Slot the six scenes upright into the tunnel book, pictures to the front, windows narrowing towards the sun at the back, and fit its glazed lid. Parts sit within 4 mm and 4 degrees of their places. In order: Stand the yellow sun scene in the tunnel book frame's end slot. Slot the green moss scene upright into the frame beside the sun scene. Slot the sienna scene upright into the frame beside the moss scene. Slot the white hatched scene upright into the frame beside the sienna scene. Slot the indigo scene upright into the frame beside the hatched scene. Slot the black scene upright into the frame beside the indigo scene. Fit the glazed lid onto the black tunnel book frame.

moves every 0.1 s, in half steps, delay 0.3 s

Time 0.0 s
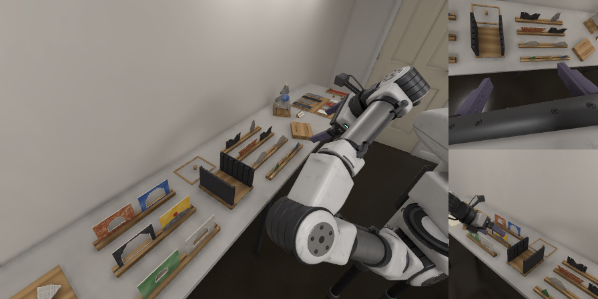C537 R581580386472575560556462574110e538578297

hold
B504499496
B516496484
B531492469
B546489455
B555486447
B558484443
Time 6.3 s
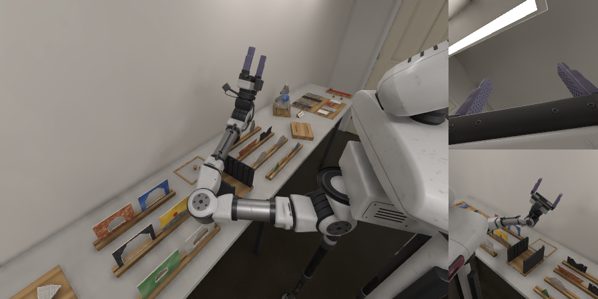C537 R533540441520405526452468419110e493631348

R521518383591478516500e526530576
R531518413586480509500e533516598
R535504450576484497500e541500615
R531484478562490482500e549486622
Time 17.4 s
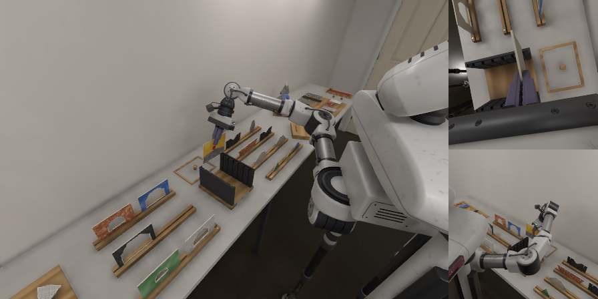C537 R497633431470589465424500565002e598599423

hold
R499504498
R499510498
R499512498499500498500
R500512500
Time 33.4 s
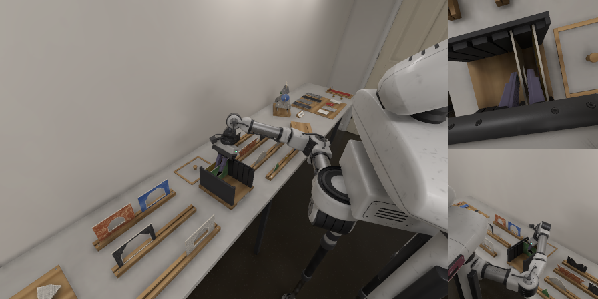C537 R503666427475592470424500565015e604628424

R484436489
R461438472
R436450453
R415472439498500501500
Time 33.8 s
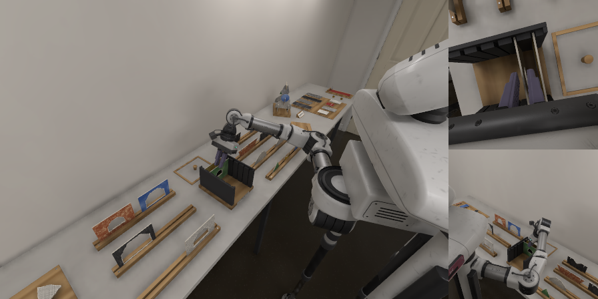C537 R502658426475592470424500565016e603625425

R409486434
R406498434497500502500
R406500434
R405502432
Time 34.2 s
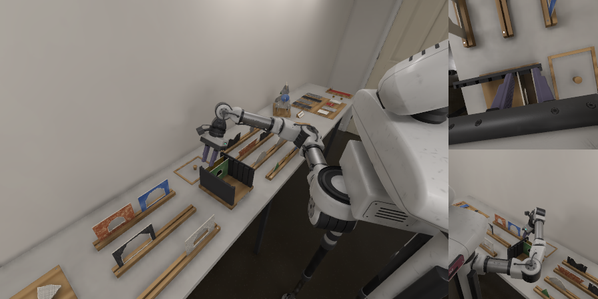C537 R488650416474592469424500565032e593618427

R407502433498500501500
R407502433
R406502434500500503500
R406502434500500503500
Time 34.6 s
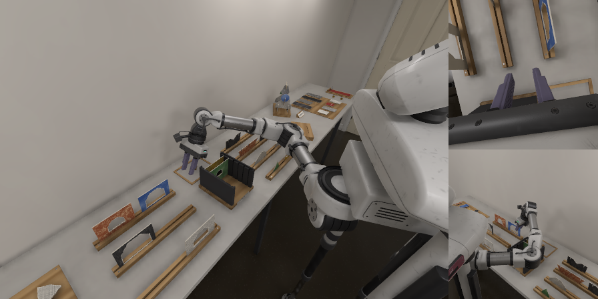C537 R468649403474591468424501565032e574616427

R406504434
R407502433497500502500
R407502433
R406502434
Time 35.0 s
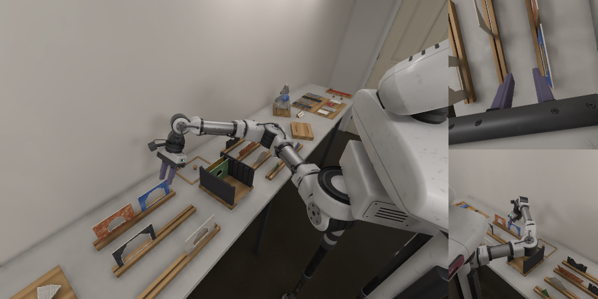C537 R449650389473591468424500565032e555615423

R406504434500500503500
R410506436
R415510439
R423518446500502503500
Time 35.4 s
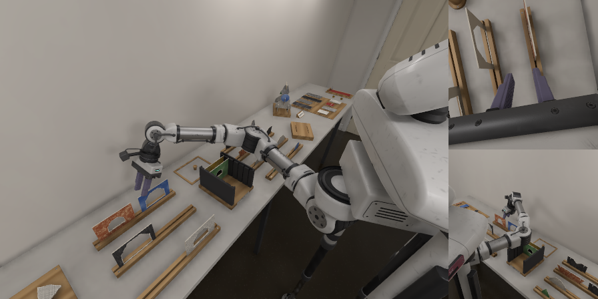C537 R430650375472590466423501564032e536613415

R434528455
R459534473498500501500
R481532489
R496520501
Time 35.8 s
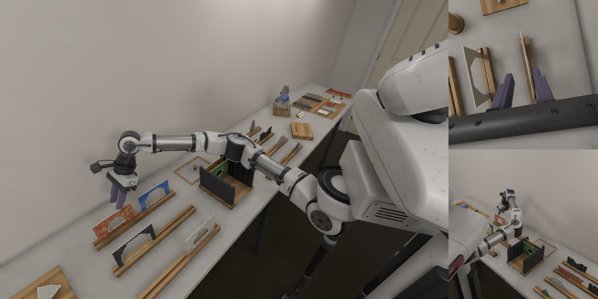C537 R413653363471590466424500565032e519613402

R500506500
hold
hold
R500508500
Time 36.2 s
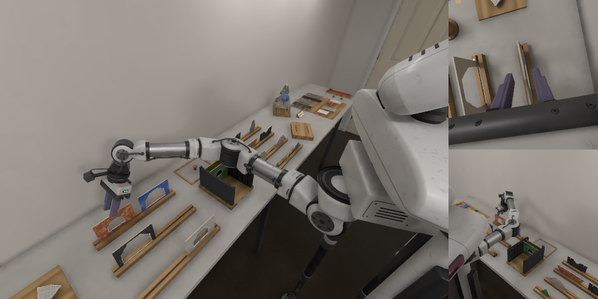C537 R409659361471589465423500564032e514616397

R499520498
R499536498
R499546498501500502500
R500542500
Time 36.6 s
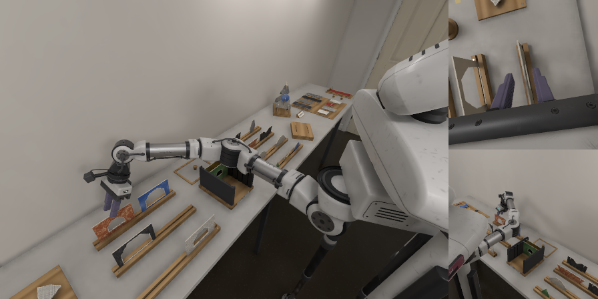C537 R409660360471589466423500564032e514617397

R500530500
R500514500
hold
hold
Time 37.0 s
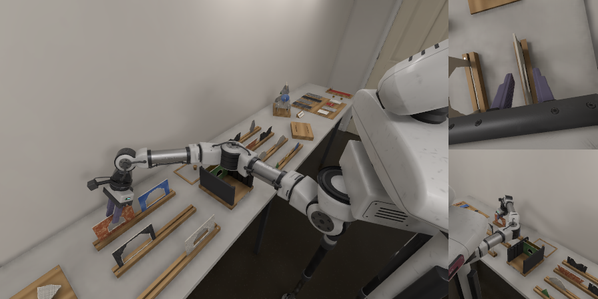C537 R409668360470589466423499564032e515621398

R500500500500500500468
hold
hold
hold
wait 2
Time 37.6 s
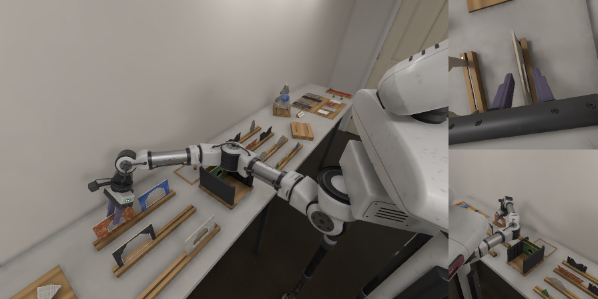C537 R409669360470589466423499564032e515622398

hold
hold
hold
hold
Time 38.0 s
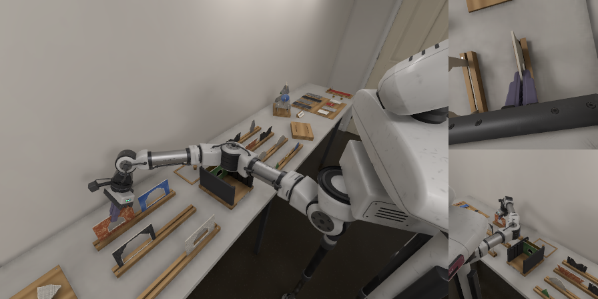C537 R409669360470589466423499564002e515622398

R500486500
R500470500
R500446500
R502426499
R500404500498500501500
R504394502
R516394511
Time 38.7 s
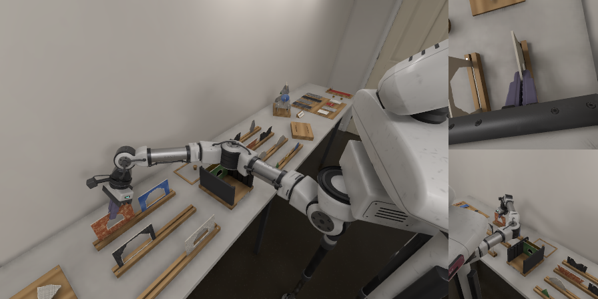C537 R409665360470589466423499564002e515619398

R533404520497500500500
R558428536
R578454548498500501500
R591478559498500501500
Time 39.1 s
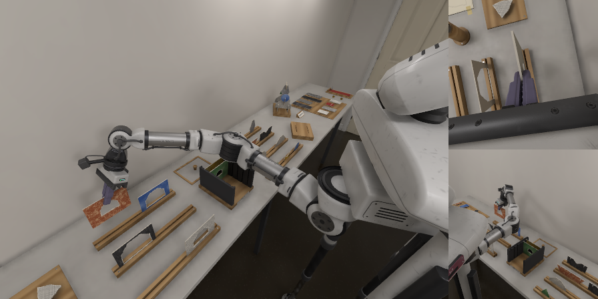C537 R410643361470589465424499564002e515608397

R595492561
R597500559
R597502559497500500500
R597502559
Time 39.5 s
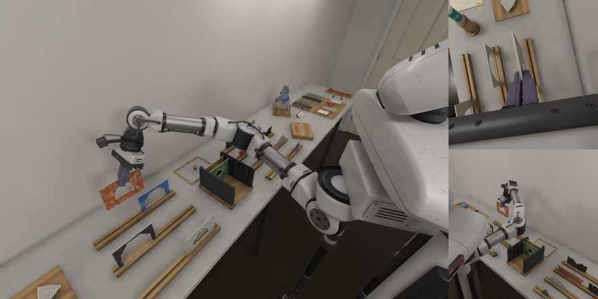C537 R424632370469588465424499565002e528605408

R595502561
R595502561498498501500
R597502559
R597500559
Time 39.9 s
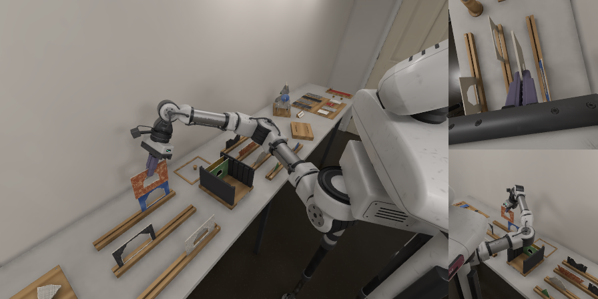C537 R444632382468588464424500565002e548607420

R595500561499500498500
R595500561
R595500561497500500500
R597500559
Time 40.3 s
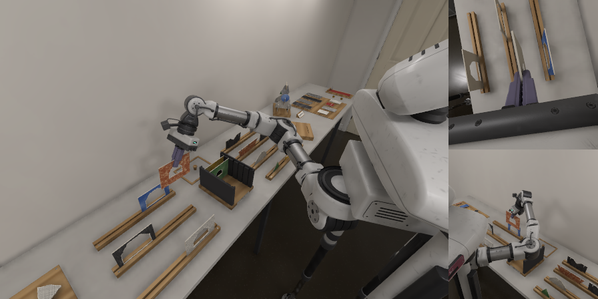C537 R464632394468587463424499565002e567611426

R597500559
R594502559500500500500
R591502559
R584506553498500501500
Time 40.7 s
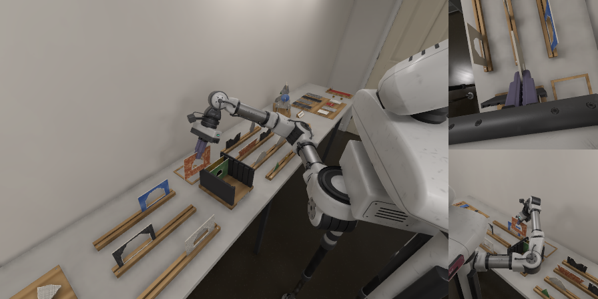C537 R484631407467586461424500565002e586616427

R573514545
R545522528
R520524512
R504516502
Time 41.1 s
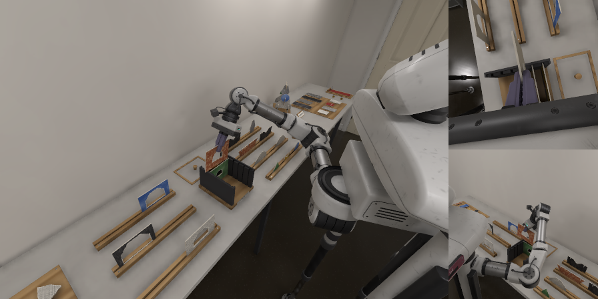C537 R502632418467586461424500565002e602620425

hold
R500500500
hold
hold
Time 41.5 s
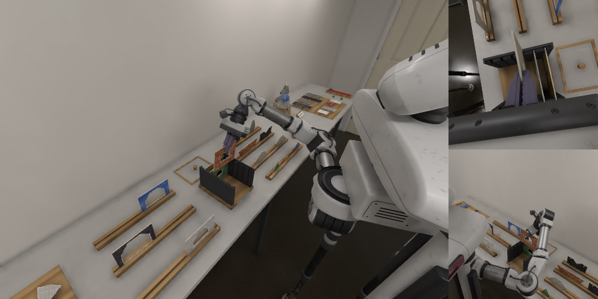C537 R509636422467586461424501565002e607623423

R500506500
R500510500
R500512500
R501510502
R502508503
R504506505
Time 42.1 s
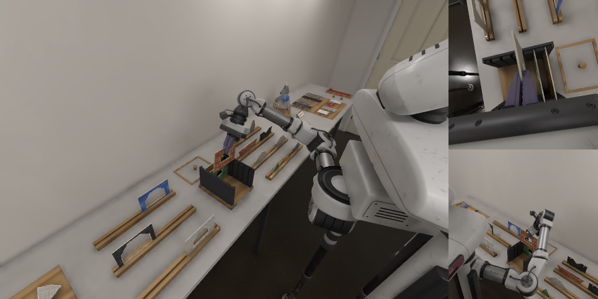C537 R509637422467586461424501565002e608624423

R501504504502500499500
R500506503
R499508498503500498500
R498512497506500495500
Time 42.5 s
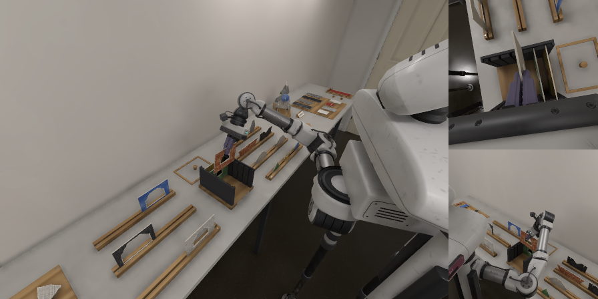C537 R509639422467586461424501565002e608625423

R496518495506500495500
R496524495506500495500
R498532497
R499538498503500498500
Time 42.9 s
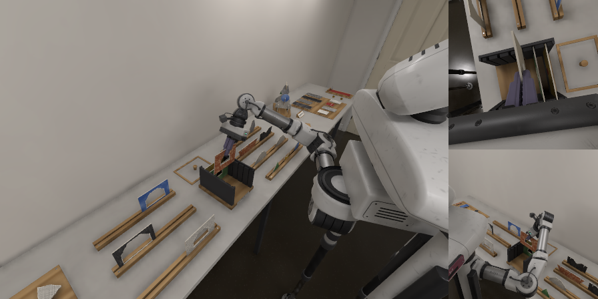C537 R509640422469587463424500565002e608625423

R500550500
R499558498
R497562500
R498560501
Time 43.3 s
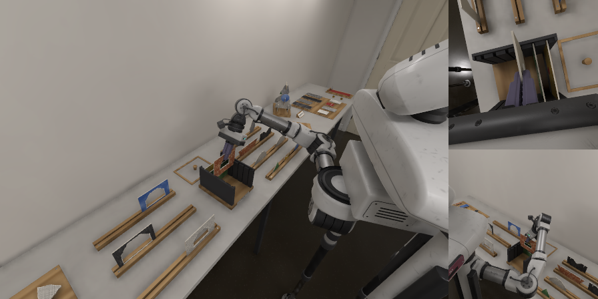C537 R508647422471589465424500565002e608627423

R501552502
R500542500
R500530500
R500518500
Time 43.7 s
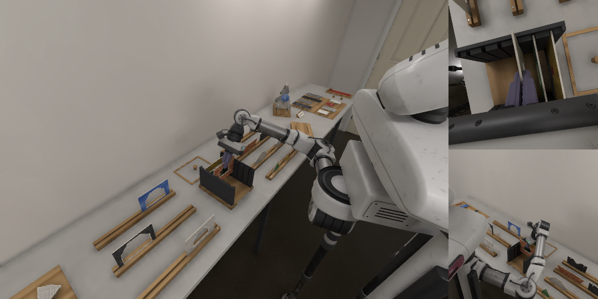C537 R508659422471589465424500565002e609633422

R498508501
R498502501
hold
hold
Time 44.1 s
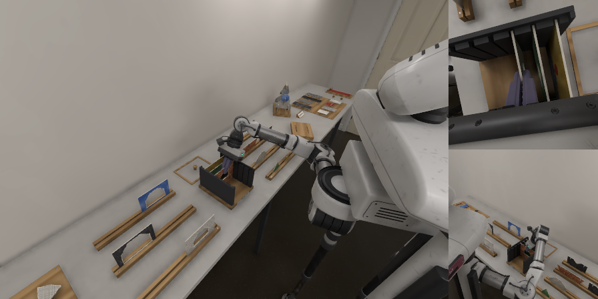C537 R508666422471589466424500565002e610637421

R500502500500500500513
hold
hold
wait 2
R500498500
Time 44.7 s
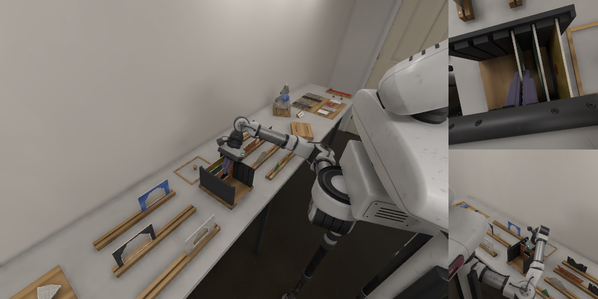C537 R508666422471589465424500564006e610637421

hold
hold
hold
R500488500
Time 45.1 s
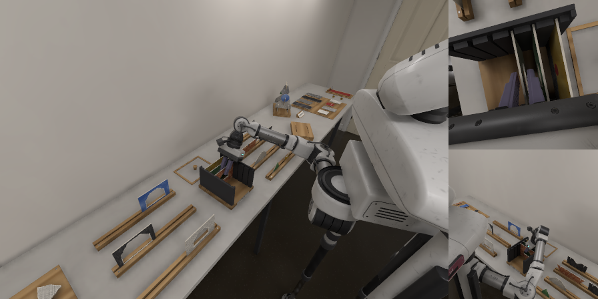C537 R508666422471589465424500564015e610637421

R500472500500500500517
R499450496
R497436487
R489436460502500499500
R480448432
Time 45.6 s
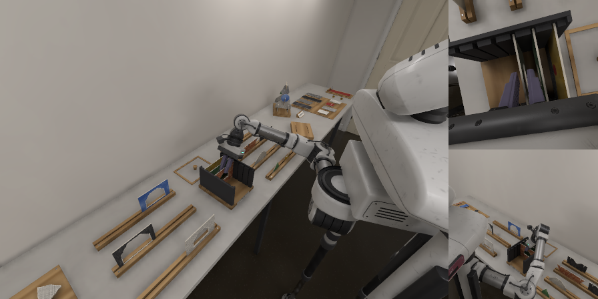C537 R508662422471589465424500565015e610636421

R473466407502500499500
R470482396503500498500
R470496392
R470502392500500497500
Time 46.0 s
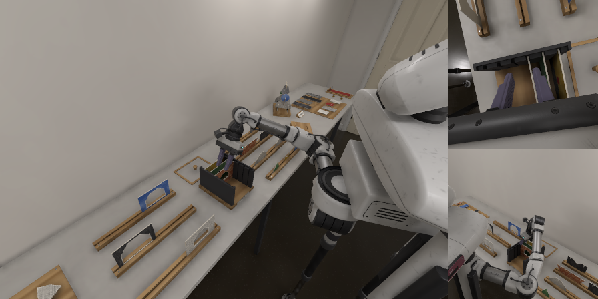C537 R505650412472590466424500565032e607629423

R470504392500500497500
R469502392503500498500
R469502392503500498500
R471504394
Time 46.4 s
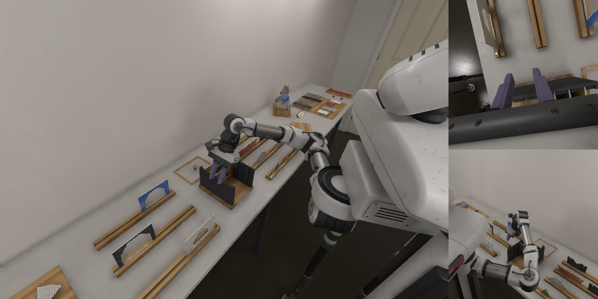C537 R499649390473591468424500565032e600625425

R470506396502498499500
R472510402503498498500
R475520413
R479530428502500499500
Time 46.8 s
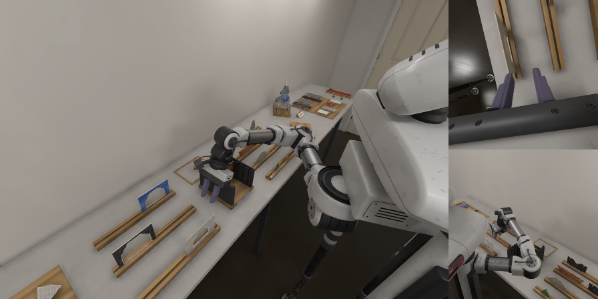C537 R493650368475592470424500565032e586619427

R486534455
R494530479
R499518496
hold
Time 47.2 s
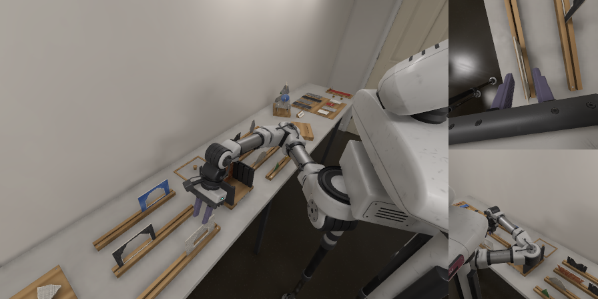C537 R488655351476593472423500564032e570615427

hold
hold
R500508500
R502520499
R502536499
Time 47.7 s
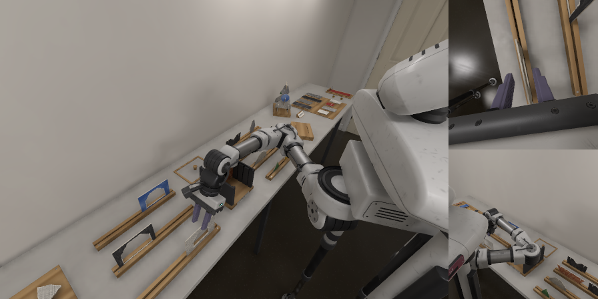C537 R488658350476593472423500564032e568616426

R501544502
R500540500498502501500
R500528500
R500514500500500500500
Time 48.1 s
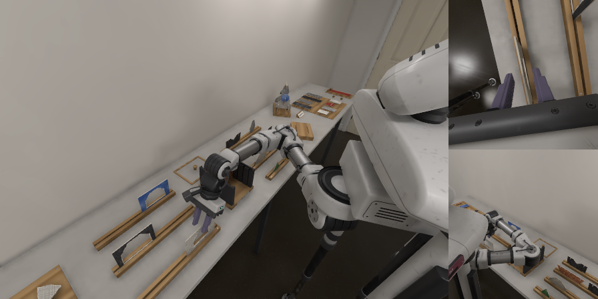C537 R488663349476593472423500564032e568618426

R500504500
hold
R500500500500500500468
hold
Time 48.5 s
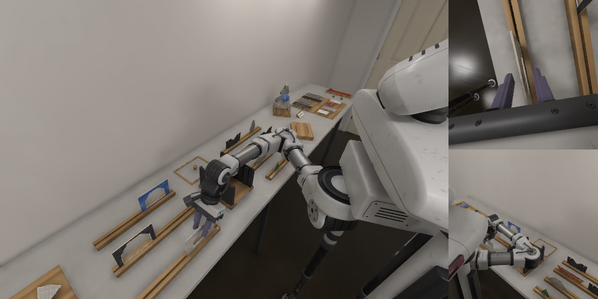C537 R488668349476593471424500565032e569622426

hold
hold
hold
hold
hold
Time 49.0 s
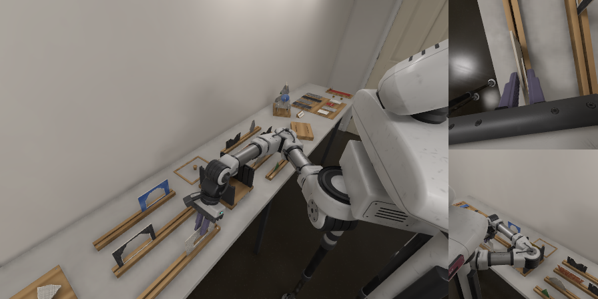C537 R488668349476593471424500565008e569622426

hold
R500486500
R500470500
R501444502
R502422506
R509404521498500501500
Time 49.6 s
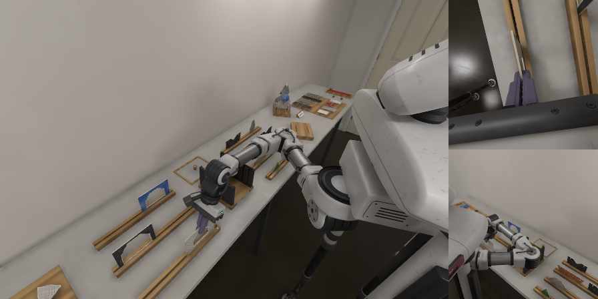C537 R488667349476593471424500565002e569621426

R516402541
R526412563497500502500
R531428580
R537448593
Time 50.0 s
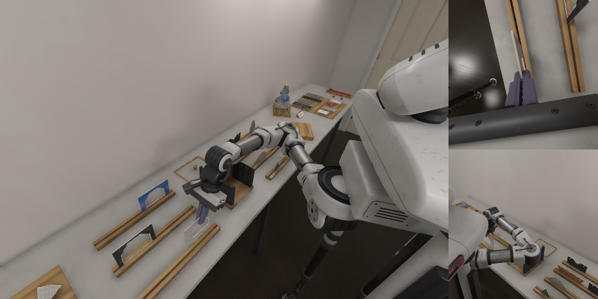C537 R488652351475593471424500565002e570614427

R538462602498500501500
R541476605
R542484607498500501500
R542492607498500501500
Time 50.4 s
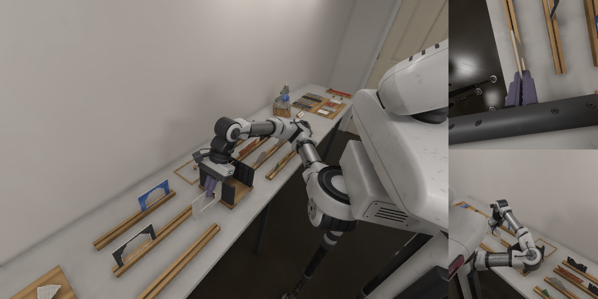C537 R495637367474592470424500565002e584612427

R540496608498500501500
R541498608
R541498605500500500500
R538502597498500501500e535508490
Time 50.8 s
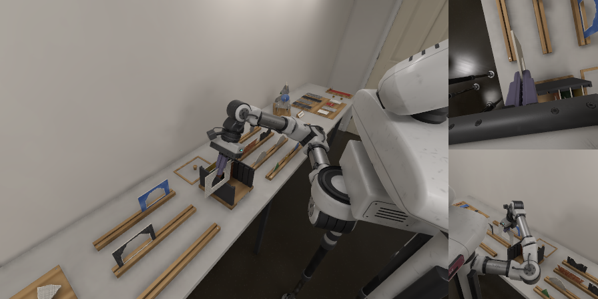C537 R503633388473591468424500565002e599618426

R532508584e537486489
R522516554e528486491
R510518525e516496498
R502518506e506508498
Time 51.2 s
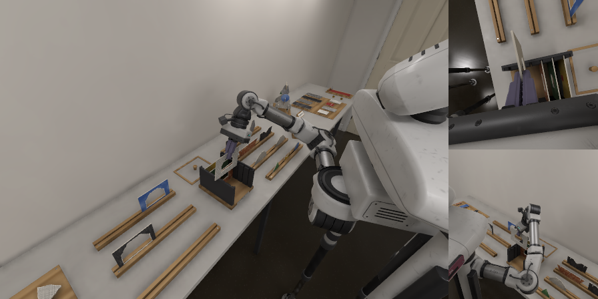C537 R511633410472590467424501565002e608622423

R498508501
hold
hold
R501496502
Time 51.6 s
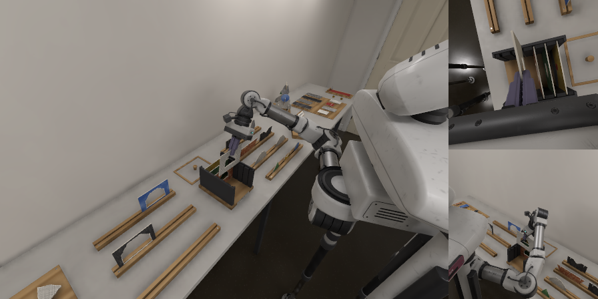C537 R514636417472590467424501565002e612620422

R502494503
R502498503
R501506502
R498512501
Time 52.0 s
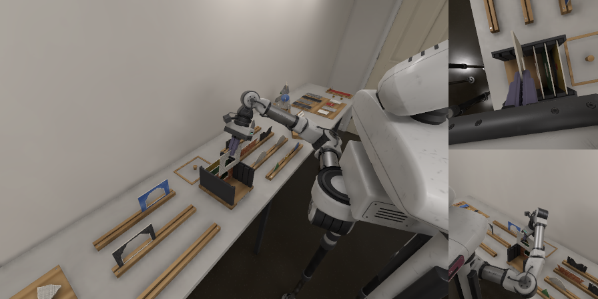C537 R515636417473590467424501565002e612620422

R498512501
R502508503
R504506505
R502504503
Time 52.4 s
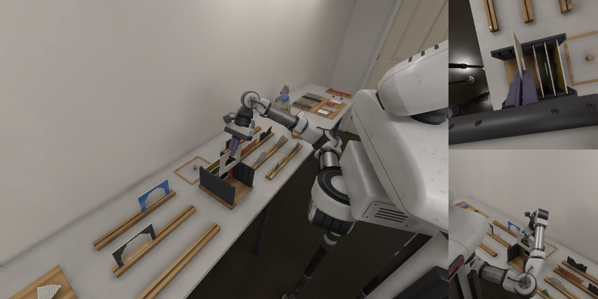C537 R515637418473590467424501565002e612621422

R501506502
R500508500503500498500
R498512497506500495500
R496518495508500494500
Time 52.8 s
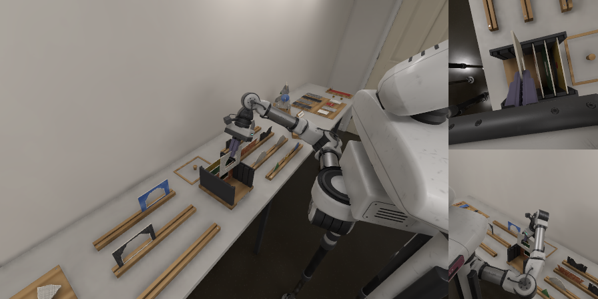C537 R515638418472590467424501565002e612622422

R496524495506500495500
R498532497505500496500
R499540498
R499550498
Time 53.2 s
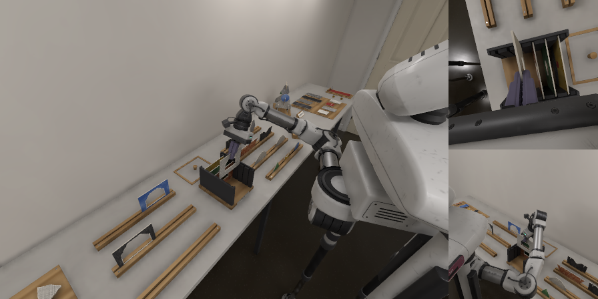C537 R515641418475592470424500565002e612622422

R498558501
R498560501
R500558500
R500552500
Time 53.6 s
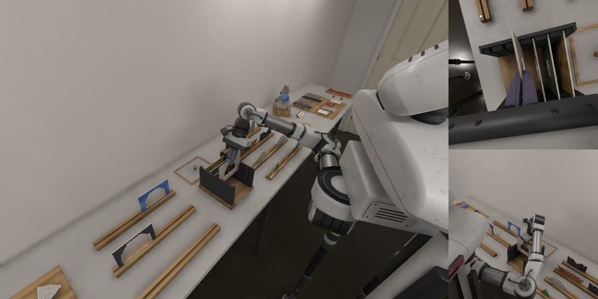C537 R514650417476593471424500565002e612625422

R500544500
R500530500
R500518500
R500508500
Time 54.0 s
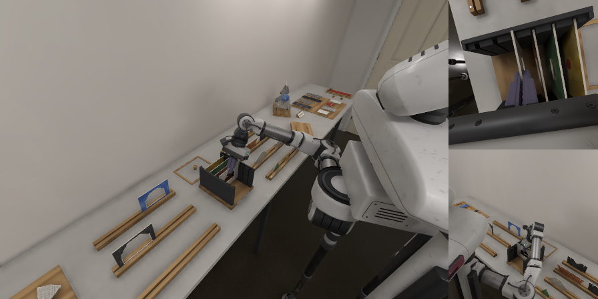C537 R514662417476593471424500565002e614632420

hold
hold
R500500500500500500513
hold
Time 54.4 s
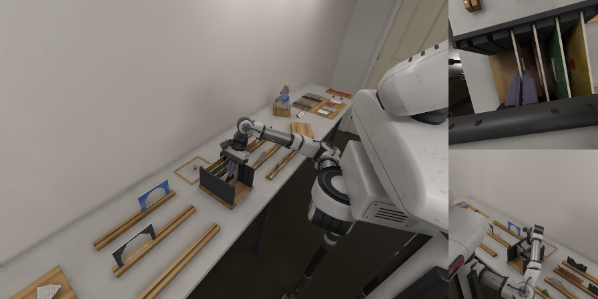C537 R514665417476593471424500564002e614634420

hold
hold
hold
hold
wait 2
